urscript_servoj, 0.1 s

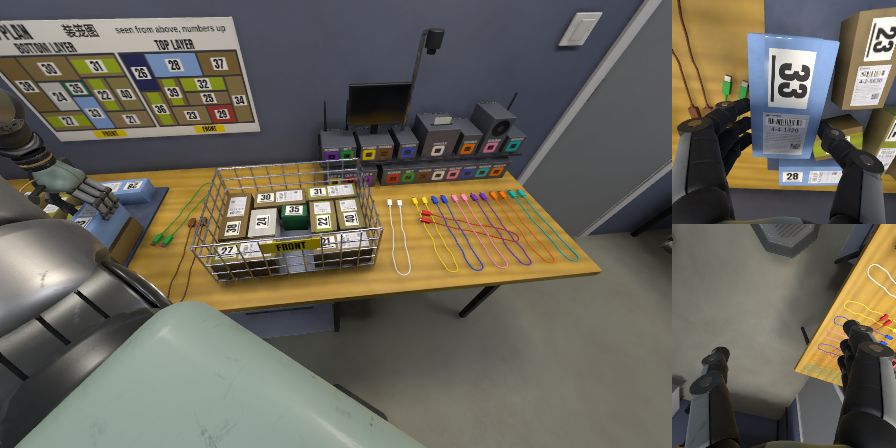R joints 165 38 -141 108 -84 51 75, 439 -303 395, 0 0 -100, 48 88 0, 126, tips 0 -75 145, 23 74 147, 0 74 147, -23 74 147. L joints -7 122 -62 68 -27 52 27, 203 838 151, 0 0 -100, -55 84 0, 73, tips 0 47 145, 23 -44 147, 0 -44 147, -23 -44 147. Torso joints 690. Base. Head 29 49. Camera 122 41 614, 58 31 -75, 48 -88 0
servoj([2.8744, 0.6715, -2.4627, 1.8842, -1.4588, 0.8844, 1.3092]) # right
rq_move(0) # right
set_thumb([0.000, -0.075, 0.145]) # right
set_index([0.023, 0.074, 0.147]) # right
set_middle([0.000, 0.074, 0.147]) # right
set_ring([-0.023, 0.074, 0.147]) # right
servoj([-0.1257, 2.1325, -1.0799, 1.1926, -0.4707, 0.9025, 0.4648]) # left
rq_move(108) # left
set_thumb([0.000, 0.047, 0.145]) # left
set_index([0.023, -0.044, 0.147]) # left
set_middle([0.000, -0.044, 0.147]) # left
set_ring([-0.023, -0.044, 0.147]) # left
set_torso([0.690])
set_base([0.000, 0.000, 0.0000])
set_head([0.5000, 0.8492])

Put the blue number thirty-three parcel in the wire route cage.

servoj([2.8751, 0.6740, -2.4648, 1.8842, -1.4591, 0.8833, 1.3071]) # right
servoj([-0.0871, 2.2346, -1.0698, 1.2859, -0.5076, 0.9144, 0.4794]) # left
rq_move(139) # left
set_thumb([0.000, 0.032, 0.143]) # left
set_index([0.023, -0.034, 0.146]) # left
set_middle([0.000, -0.034, 0.146]) # left
set_ring([-0.023, -0.035, 0.146]) # left
set_base([0.000, 0.000, 0.0003])
